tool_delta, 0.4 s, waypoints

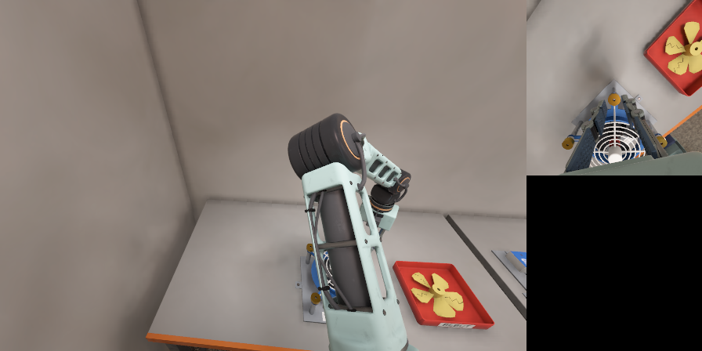R 348 628 469, 1 100 0, 81 -1 -58, 35. Base. Camera 1575, 0 59 81, 100 0 0

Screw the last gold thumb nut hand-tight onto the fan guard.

R501501441500500414524 B500500500
